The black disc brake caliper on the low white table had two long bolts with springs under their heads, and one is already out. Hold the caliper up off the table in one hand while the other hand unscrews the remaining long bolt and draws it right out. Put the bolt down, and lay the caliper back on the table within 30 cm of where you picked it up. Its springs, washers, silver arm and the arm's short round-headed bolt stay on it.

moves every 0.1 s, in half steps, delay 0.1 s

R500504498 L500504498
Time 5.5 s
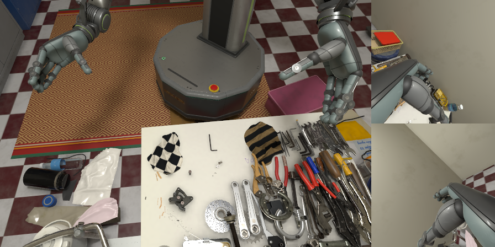C559 R418612355530509405405500470114t518487647i525624648m505625649r485625645l467623622e454559471 L566596325432542440427464558114t518513647i525376648m505376649r485375645l467377622e630550439

Lm500502500
Li498500500m500523498r500512501l500503501
Li495500500m500552482r500549492l502526508
Li494500499m502563455r502569465l507563495
Lm503543450r503556438l509570461
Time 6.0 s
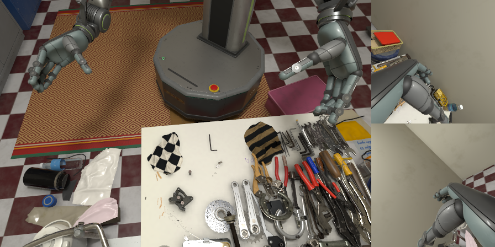C559 R418612355530509405405500470114t518487647i525624648m505625649r485625645l467623622e455559472 L566596325432542440427464558091t518513647i520377648m505431627r485428633l469412630e630550439

Lm502517466r503524446l506543446
Ll501510460
Lm500501493r500500493l500499485
Lm500500495l500498495
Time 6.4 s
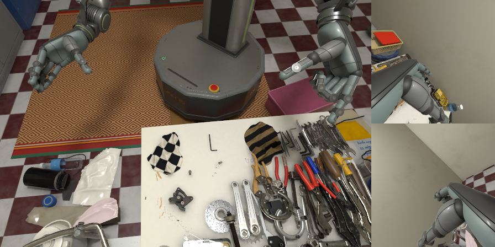C559 R418612355530509405405500470114t518487647i525624648m505625649r485625645l467623622e455559472 L566596325432542440427464558083t518513647i519376647m507448593r488452579l474455575e630550439

R490504497500502498500t500502501i500498501m500498500r500498500l500499501 L499508492500500498500t500495501i499508502l501499496
R456498498504510488500t500505501i500495501m500494500r500495500l500496502 L492524473503496492500t500492501i499512502
R419490499505520478500t500508501i500492501m500491500r500492500l500494503 L483542449508492485500t500489501i500513501
R393484500506526471500t500510500i500491500m500490500r500490500l500493503 L471554434511488479500t500490500i500511500
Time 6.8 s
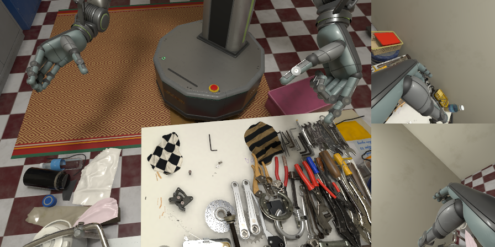C559 R414611355528509404404503472111t518491648i525619650m505620649r485621645l467620624e454559472 L565598323433543440426465557071t518506648i518386649m507448589r488452579l475453571e629550438

R385482503506528467500t500510500i500490500m500490500r500490500 L463560427513488476500t500490500i500510500
R388478505505528462500t500510500i500490500m500490500r500490500l500496502 L457558426516486474500t500490500i500510500
R396476508503526462500t500510500i500490500m500490500r500490500l501495503 L453556425518488474500t500489500i500510500
R406474510501524460500t500511500i500490500m500490500r500489500l501492503 L447552428520488474500t500489500i500505500
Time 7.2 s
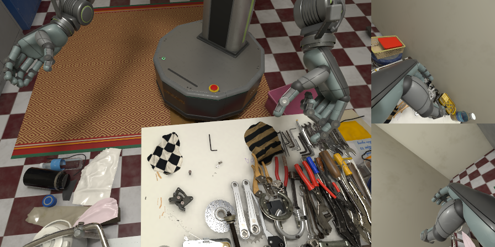C559 R396608356516508402403522486084t518504648i525606650m505607649r485608645l467613627e450559473 L560607312443555439418471550051t518493648i518400649m507448589r488452579l475453571e618557428

R414472509501522460500t500511500i500490500m500489500r500489500l501492502 L440546434520490474500t500490500i500505500
R422470508499520460500t500510500i500490500m500489500r500489500l500493501 L434540437522490475500t500499500i500505500m500500499r500500499
R428468511500518458500t500510500i500490500m500489500r500490500l499495499 L429534442524492473500t501486498i502519497m500500497r500500497l500500498
R438464510498516457500t500509500i500490500m500490500r500490500l499496498 L424528448526494473500t500499500i500501500m500501500r500500499l500501500
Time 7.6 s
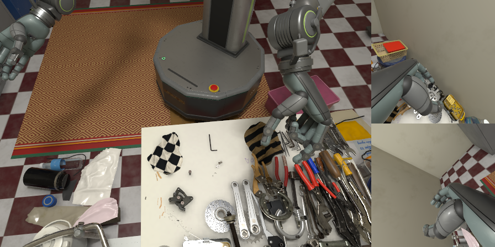C559 R382603357505506400410543498057t518518648i525593650m505593649r485593645l469599632e446559475 L552614302455568443412478543038t518483648i518408649m507448588r488452578l475453571e602562414

R444462511498514455500t500509500i500489500m500490500r500489500l499497498 L420522453526494475500t500496500i500501500m500500501l500500501
R455460508498510455500t500509500i500489500m500489500r500489500l499495499 L417514459527496475500t499504500i499492501r500500502
R465458505496508455500t500510500m500489500r500489500l500493500 L414506464527496477500r500500501
R477454503496504455500t500510500i500493500m500495500r500495500l500490500 L411500470527498477500t500502500
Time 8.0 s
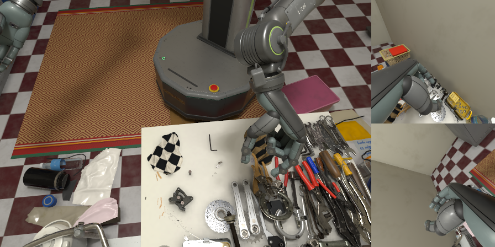C559 R372596359499504400425566503028t518531648i525578650m505577649r485578645l467591630e442559478 L538618294468582453408485537034t518480648i518409649m507448588r488452579l474453571e580563398

R485452504496502453500t500504500m500497500r500497500l500490500 L408492476527500477500
R496448503496498453500l500489500 L408484480529502478500
R506444503496494453500t500504499i500497499m500497500l500492500 L405478485529502480500
R516440504498490455500t500502500i500500499m500499500 L407470490529502480500
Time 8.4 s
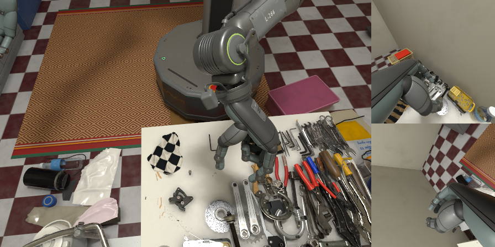C559 R370589360498502400441581503020t518536648i525574650m505574649r485575645l467579630e439559480 L526617291477591465407490536035t518481648i518408649m507448588r488452579l474453571e567560389

R526436503498488455500 L406464496529504480500
R535430507498484457500 L407456500529504480500
R543428510500480458500 L409452504529506482500
R553424513501476460500 L412446508529506482500
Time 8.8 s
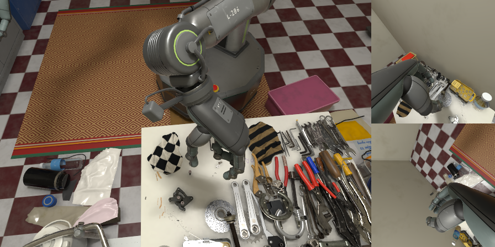C559 R375578361506501400466594499018t518538648i525574649m505573649r485575645l467577630e433558483 L510610291488597481407496536035t518481648i518408649m507448588r488452579l474453571e546552377

R560422518501474462500 L416442513529506482500
R570420523503470464500 L419438515527506481500
R577420530505468464500 L425438518524506483500
R582420537506466469500 L446454515
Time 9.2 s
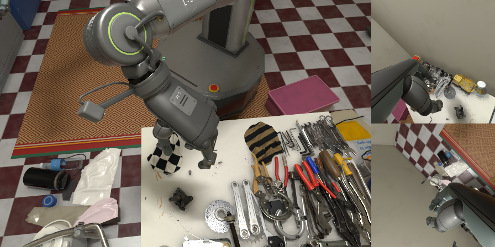C559 R386565365519500402487599498018t518538648i525574649m505573649r485575645l467577630e429557485 L497601294497600496408499539035t518481648i518408649m507448588r488452579l474453571e531543370

R581424541508464471500
R562446533507472481500
R538468519 L498498500502500500500
hold
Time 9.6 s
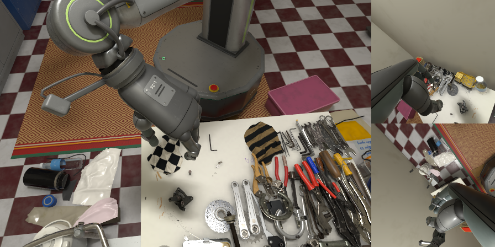C559 R396556370532501405499600500018t518538648i525574649m505573649r485575645l467577630e426556487 L493598296500600499408500540035t518481648i518408649m507448588r488452579l474453571e527540369

hold
L502502500
hold
hold
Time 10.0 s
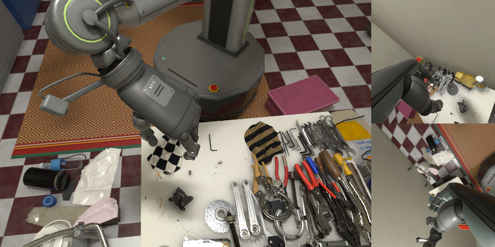C559 R397555370535501406500600501018t518538648i525574649m505573649r485575645l467577630e425556487 L493598296500600500408500540035t518481648i518408649m507448588r488452579l474453571e527540369

hold
L504504499
R504502501
hold
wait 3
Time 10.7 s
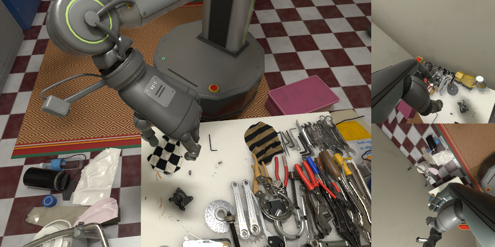C559 R397555370535501406500600500018t518538648i525574649m505573649r485575645l467577630e425556487 L493598296500600500408500540035t518481648i518408649m507448588r488452579l474453571e527540369

L502504500
R502506498e496506503 L502508500e498508502
R502514498e496514503 L502516500e498516502
R502526498e496524503 L502526500e498526502
R502534500e496534503 L502536500e498534502
R502544500e496542503 L502546500e498544502
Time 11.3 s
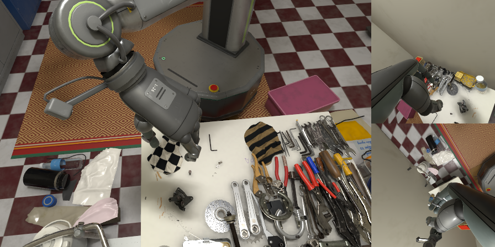C559 R397557370535500406500600500018t518538648i525574649m505573649r485575645l467577630e425558487 L494600296500600500408500540035t518481648i518408649m507448588r488452579l474453571e527542369

R504552501e496550503 L502554500e498550502
R502562500e497556504 L502564500e498554502
R502568500e499558504 L502568500e496556501
R502568500e499558504 L502568500e496556501
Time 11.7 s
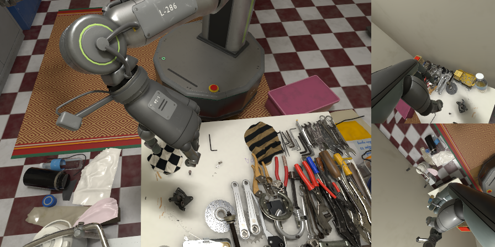C559 R397565370535501406500600501018t518538648i525574649m505573649r485575645l467577630e425565487 L494608296500600500408500540035t518481648i518408649m507448588r488452579l474453571e527549369

R502562500e497556504 L500562500e498556502
R502558500e496556503 L500558498e498556500
R502556500e496556501 L500558498e498558500
R502558500e496558501 L502558500e498558500
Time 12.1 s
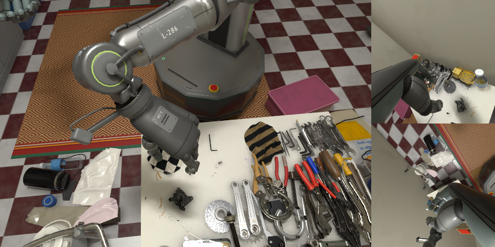C559 R397576370535500406500600500018t518538648i525574649m505573649r485575645l467577630e425577487 L494619296500600500408500540035t518481648i518408649m507448588r488452579l474453571e527560369

R502558498e496556501 L502560500e500558502
R502556498e496556501 L502558500e500558502
R502558500e496556501 L502560500e498558502
R502556500e496556503 L502558500e498558502
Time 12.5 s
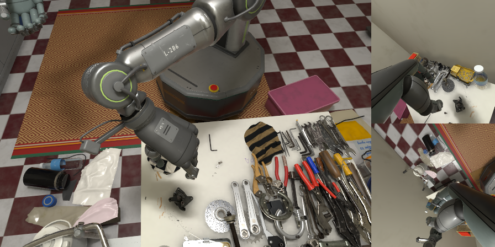C559 R397584370535500406500600500018t518538648i525574649m505573649r485575645l467577630e425583487 L494626296500600500408500540035t518481648i518408649m507448588r488452579l474453571e527567369

R502556500e496556503 L502558500e498556500
R502556500e496556503 L502556500e498556500
R502558500e497556504 L502560500e498556500
R502558500e497556504 L500560500e498556500
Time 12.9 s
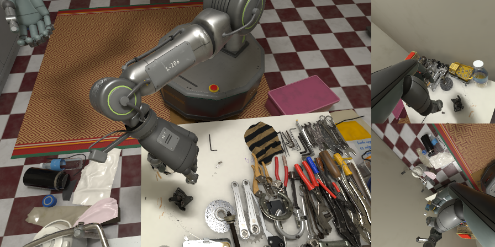C559 R397593370535500406500600500018t518538648i525574649m505573649r485575645l467577630e425592487 L494635296500600500408500540035t518481648i518408649m507448588r488452579l474453571e527576369

R502558500e496556503 L500558500e498556500
R502556500e496556501 L500556500e498556500
R502558500e496556501 L502558498e498556500
R502558500e496556501 L502560498e500556500
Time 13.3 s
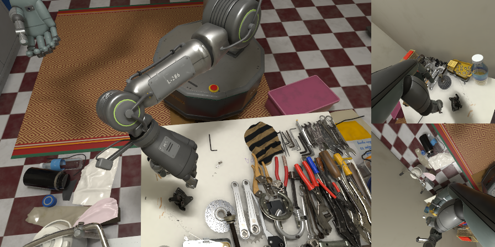C559 R397603370535500406500600500018t518538648i525574649m505573649r485575645l467577630e425603487 L494645296500600500408500540035t518481648i518408649m507448588r488452579l474453571e527587369

R502556500e496556501 L502558498e500558500
R502558500e496558501 L502558500e500558502
R502558500e496558501 L502560500e498558502
R502556500e496556501 L502560500e498558502
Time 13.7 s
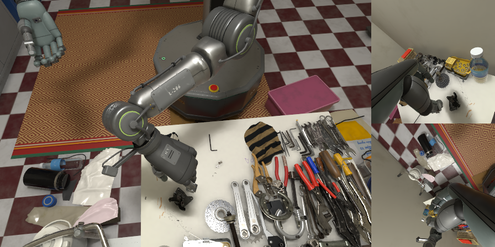C559 R397612370535500406500600500018t518538648i525574649m505573649r485575645l467577630e425612487 L494654296500600500408500540035t518481648i518408649m507448588r488452579l474453571e527596369

R502558500e496556501 L500560500e498556502
R502556500e496556501 L500558500e498556502
R502556500e496556501 L500556500e498556500
R502558498e496556501 L500558500e498558500
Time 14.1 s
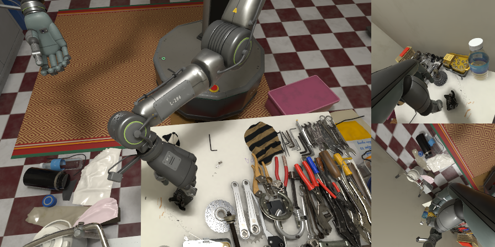C559 R397621370535500406500600500018t518538648i525574649m505573649r485575645l467577630e425621487 L494663296500600500408500540035t518481648i518408649m507448588r488452579l474453571e527605369

R502558498e496558501 L502558500e500558500
R502560498e498558502 L502560500e500558500
R502558500e496556501 L502558500e500558500
R502556500e496556503 L502558500e500556500
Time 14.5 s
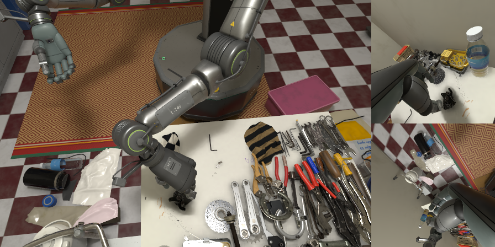C559 R397628370535500406500600500018t518538648i525574649m505573649r485575645l467577630e425628487 L494671296500600500408500540035t518481648i518408649m507448588r488452579l474453571e527611369

R502556500e496556503 L500558500e498556500
R502554500e494556501 L500556500e500556500
R502548500e492554501 L500550500e500558500
R502538500e492548501 L500540500e500550500
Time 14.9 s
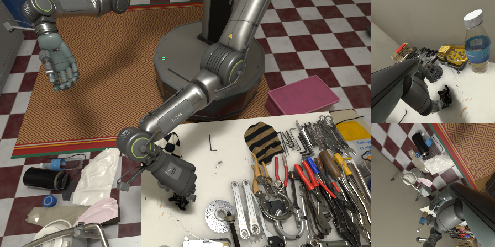C559 R398638370535500406500600500018t518538648i525574649m505573649r485575645l467577630e425639487 L494681296500600500408500540035t518481648i518408649m507448588r488452579l474453571e527623369

R502528500e492534501 L502530500e500538500
R502518500e494520501 Le500522500
hold
hold
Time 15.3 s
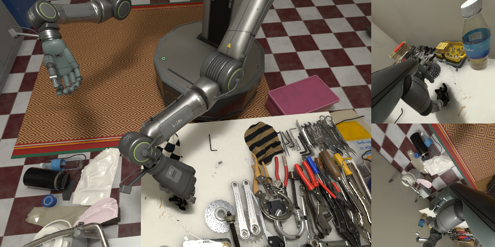C559 R398642370535500406500600500018t518538648i525574649m505573649r485575645l467577630e425643487 L494685296500600500408500540035t518481648i518408649m507448588r488452579l474453571e527627369

hold
hold
L502526500
L502548502500498500500
L502560502500496500500
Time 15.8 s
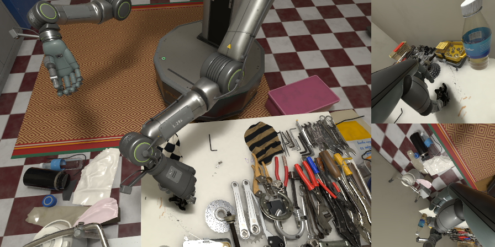C559 R398643370535500406500600500018t518538648i525574649m505573649r485575645l467577630e425644487 L494687296500600500408500540035t518481648i518408649m507448588r488452579l474453571e527627369

L500558502
L500550502
L500544502
L500540500
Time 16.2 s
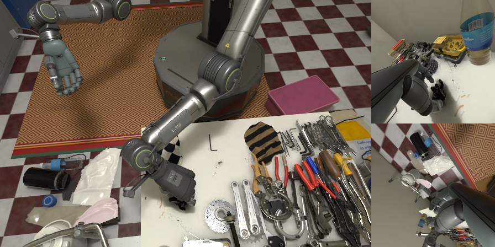C559 R398643370535501406500600501018t518538648i525574649m505573649r485575645l467577630e425644487 L494694296500600500408500538035t518481648i518408649m507448588r488452579l474453571e525626369

L500538500
L502528500
hold
hold
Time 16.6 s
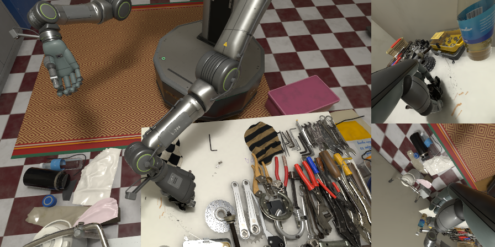C559 R398643370535501406500600501018t518538648i525574649m505573649r485575645l467577630e425644487 L494700296500600500407500538035t518481648i518408649m507448588r488452579l474453571e524625368

hold
hold
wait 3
L498502498
L496502497
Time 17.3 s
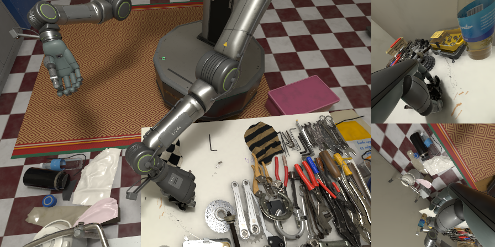C559 R398643370535500406500600500018t518538648i525574649m505573649r485575645l467577630e425644487 L494701296500600500408500538035t518481648i518408649m507448588r488452579l474453571e524625368

hold
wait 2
Lt500498500i500501500
Lt500495500i500504500
Lt500495500
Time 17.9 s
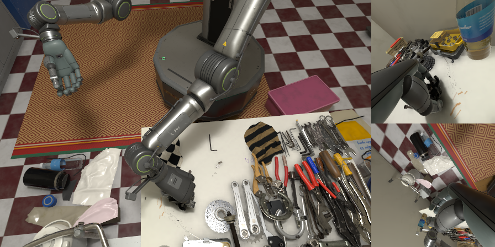C559 R398643370535501406500600500018t518538648i525574649m505573649r485575645l467577630e425644487 L494701296500600500408500538034t518480648i518409649m507448588r488452579l474453571e523624368

Lt500496500i499500500
Lt500496500i500499500
Lt500499500i500503500
Lt500495499i501508499m500500498r500500498l501500498
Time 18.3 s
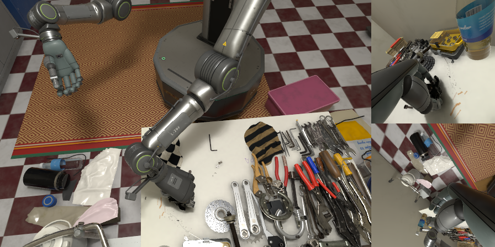C559 R398643370535501406500600500018t518538648i525574649m505573649r485575645l467577630e425644487 L493701296500600500408500538029t518475648i518409649m507448588r488452579l474453571e523624368

Lt500491498i501513498m500500496r500500496l501500497
Lt501491498
Lt501489498i501512498m500500496r500500496l501499497
Li501512498m500500496l501499497
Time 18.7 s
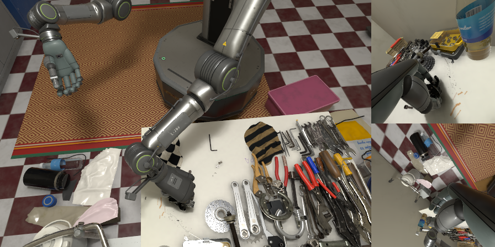C559 R398643370535500406500600500018t518538648i525574649m505573649r485575645l467577630e425644487 L494701296500600500408500538024t518472647i518414649m507448585r488452575l475453568e523624368

Lt500490498m500500496r500500497l501499497
Lm500500496r500499497l500500497
Lm500500496r500499497l500500497
Lm500500497r500499497
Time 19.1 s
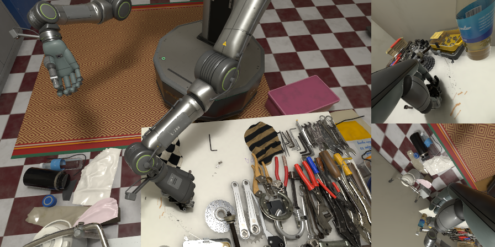C559 R398643370535500406500600500018t518538648i525574649m505573649r485575645l467577630e425644487 L494701296500600500408500538022t519471647i518414649m507448580r488452572l475452565e523624368

Lm500499497r500499497l500499498
hold
L502504500502502500500
L500502500502514500500m500499499r499498499l500499499
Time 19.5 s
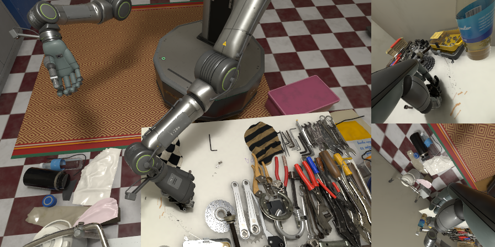C559 R398643370535500406500600500018t518538648i525574649m505573649r485575645l467577630e425644487 L494701296500600500408501538023t519471647i518414649m507447576r489451568l474451562e523624368

L500500500502528502500
L502500500500540502500
L502500500500546502500
L500500498498548500500t500490499i501513498r500499499
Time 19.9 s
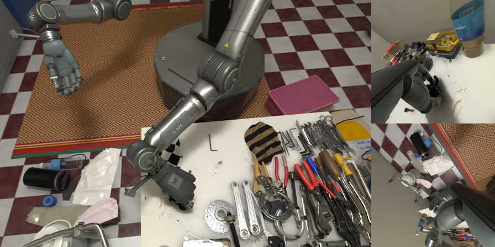C559 R398643370535500406500600500018t518538648i525574649m505573649r485575645l467577630e425644487 L494700296500600501414500551023t519471647i518415649m507446575r488449567l474450561e528630372

L500500498500548500500
L500500498500548502500
L500502500500548502500
L502502500500548502500t500491498i502511498
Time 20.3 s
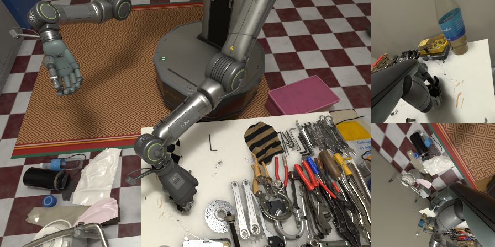C559 R398643370535500406500600500018t518538648i525574649m505573649r485575645l467577630e425644487 L493700296501600501430500572022t519471648i518415649m507446575r488449567l474450561e534636378

L500502500498548502500t499495499i501507499
L500502498498548502500t499496499i501506499
L500502500500548502500t499497499i500505499m500501501r500500501
L502502500500548500500i501505499m500501502r500501501l501500501
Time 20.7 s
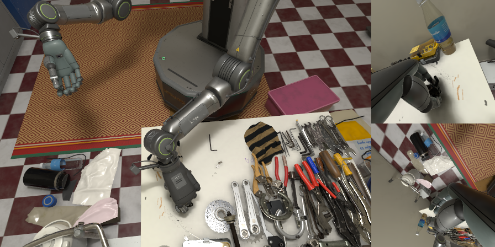C559 R398643370535500406500600500018t518538648i525574649m505573649r485575645l467577630e425644487 L493700296500600500449500586023t518471648i518415649m507446575r488449567l474450561e539640381

L500502500500548500500t500496499r500501501
L500502500500548500500t500494499i501506499
L500502500500548502500t501493499i501507499m500500499
L502502500500548502500t501491498i501509498r500499499
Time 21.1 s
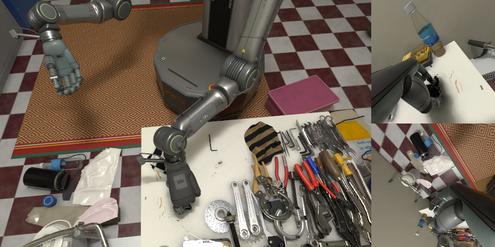C559 R398643370535500406500600500018t518538648i525574649m505573649r485575645l467577630e425644487 L493700296501600500473500596023t518472647i518415649m507447577r488450568l474450562e545643384

L500502498500548502500t501490498i501510498l500500499
L500502498500548502500t500489498i501512498m500499499
L500502500500548502500
L500502500500548502500
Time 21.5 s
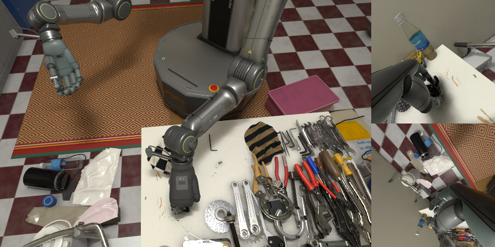C559 R398643370535500406500600500018t518538648i525574649m505573649r485575645l467577630e425644487 L493700296501600500499500600022t519470647i518415649m507447575r488449567l474450561e552644385

L502502500500548502500i502513497
L500502500500548502500
L500502500500548502500t499494499i501509498r499500499
L502502500502548500500t500492499i501510498
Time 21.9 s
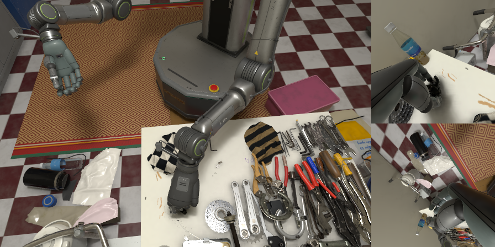C559 R398643370535500406500600500018t518538648i525574649m505573649r485575645l467577630e425644487 L493700296500600500525500597022t519470647i518415649m507446575r488449567l474451561e558645384

L502502500502548500500t500490498i501511498
L502502498502548502500t500491498i501509498
L500502498500548502500t500490498i501511498
L500504498500546502500t500489498i502512498
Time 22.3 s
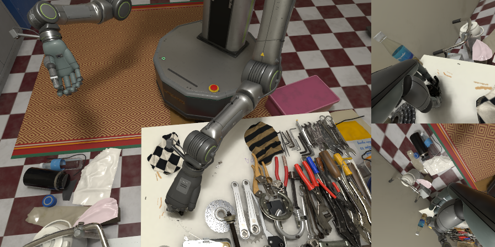C559 R398643370535500406500600500018t518538648i525574649m505573649r485575645l467577630e425644487 L493700296501600500549500587022t519470648i518415649m507446575r488449566l474450560e563644381

L500506500500542502500
L500506500502530502500
L502506500502518500500t500494499i501509498
Lt500493499i501510498
